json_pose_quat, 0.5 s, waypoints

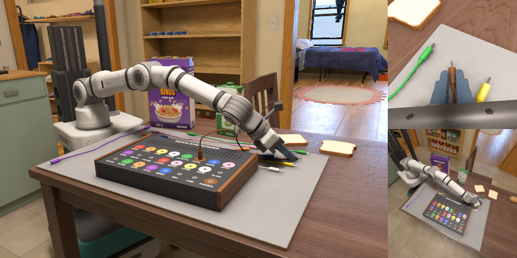R 903 273 24, 45 59 -67, 80 -60 0, 10. Base. Camera 1381 -498 392, -74 61 -30, 64 77 -3
{"arm": {"position": [0.903, 0.273, 0.024], "rotation": [0.181, -0.819, -0.406, -0.364], "gripper": 0.010}, "base": [0.000, 0.000, 0.000]}

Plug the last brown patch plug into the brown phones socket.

{"arm": {"position": [0.834, 0.172, 0.113], "rotation": [0.073, -0.675, -0.630, -0.376], "gripper": 0.000}}
